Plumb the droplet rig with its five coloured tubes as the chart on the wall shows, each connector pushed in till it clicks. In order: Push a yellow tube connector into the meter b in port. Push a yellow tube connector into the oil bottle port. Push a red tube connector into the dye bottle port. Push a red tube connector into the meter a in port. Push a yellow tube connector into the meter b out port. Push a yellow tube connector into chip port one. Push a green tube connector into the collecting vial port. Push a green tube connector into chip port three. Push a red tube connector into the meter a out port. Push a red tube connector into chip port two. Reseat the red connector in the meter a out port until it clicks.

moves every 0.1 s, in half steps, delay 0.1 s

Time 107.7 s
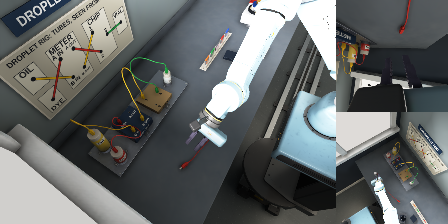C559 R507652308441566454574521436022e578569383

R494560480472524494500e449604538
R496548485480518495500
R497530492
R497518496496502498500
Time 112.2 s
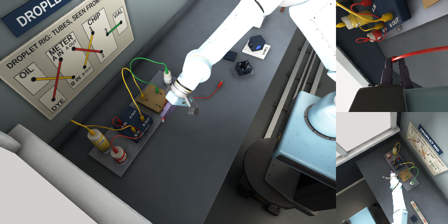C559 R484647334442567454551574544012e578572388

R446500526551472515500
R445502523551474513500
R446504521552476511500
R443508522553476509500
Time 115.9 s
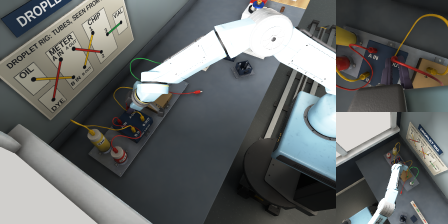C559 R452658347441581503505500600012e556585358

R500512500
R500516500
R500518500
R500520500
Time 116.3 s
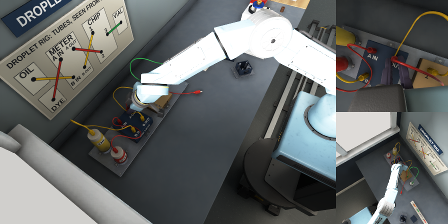C559 R452659347441581504505499600012e556586357

hold
R500518500499500497500
hold
hold
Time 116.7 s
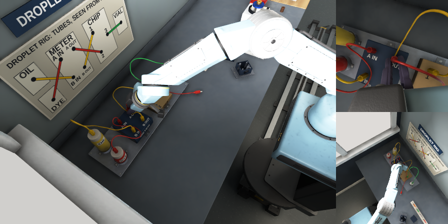C559 R452660347440580504505499600012e556585357

R500528500498500495500
R498538499499500493500
R498548499500500491500
R498554499498500490500
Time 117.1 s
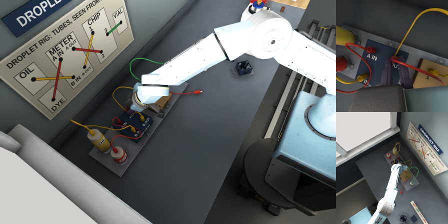C559 R452660347441580504504498600012e555586357

R500554500
R500550500
R502536501499500493500
R502518501498500495500
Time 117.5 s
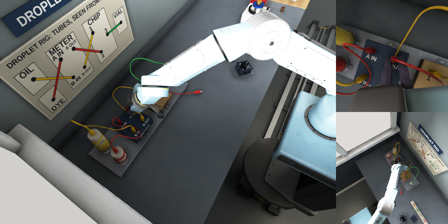C559 R451661347441580504504499600012e555587357

R502508501499502497500
R503500499
hold
R503498499
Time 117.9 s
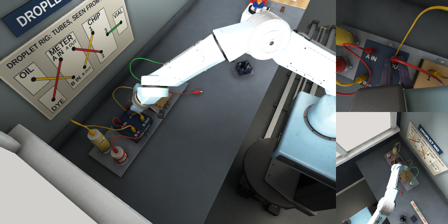C559 R451661347441581504505499600012e555586357

hold
hold
R502502501499500506500
R502506501499500511500
R500520500
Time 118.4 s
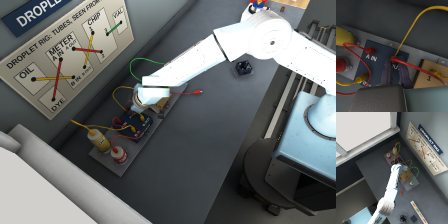C559 R451661347438579503505499600012e556586356

R500532500499500497500
R499542502499500493500
R499550502498500490500
hold
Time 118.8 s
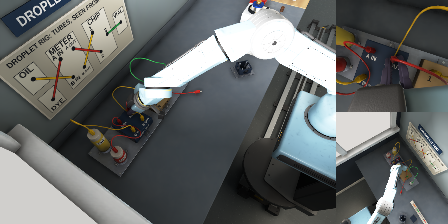C559 R452661347436577504504499600012e556585355

R499546502
R500532500498500495500
R500518500499500497500
R500508500
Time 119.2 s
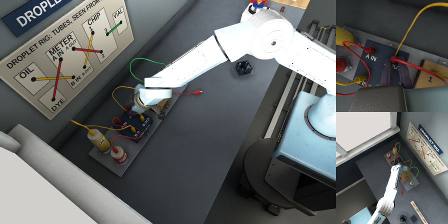C559 R452662347436577503504500600012e556585356

R500500500501500498500
hold
R500498500
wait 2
R500498500500500500510
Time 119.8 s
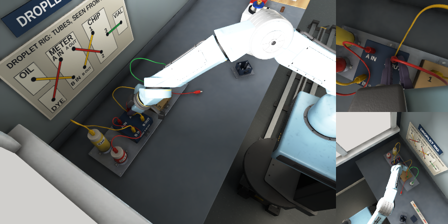C559 R452662347437578503504499600012e556585356

R499498497
R500498496
R502500496
R505494498
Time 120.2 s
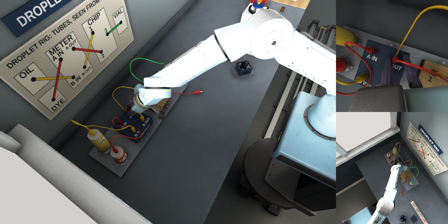C559 R451661346437578503504499600022e556585355

R513486500
R533472500509504495500
R552462502518506486500e530448474
R566462500527506475500e529450467
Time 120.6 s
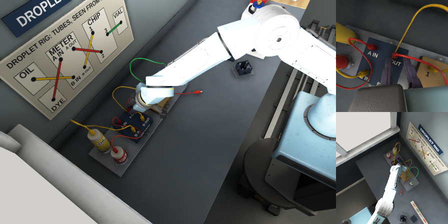C559 R455658347438578506505497600022e559580354

R572476507533508467500e522462462
R585484507533508458500e520470463
R597488510527506451500e518474471
R601494516520504448500
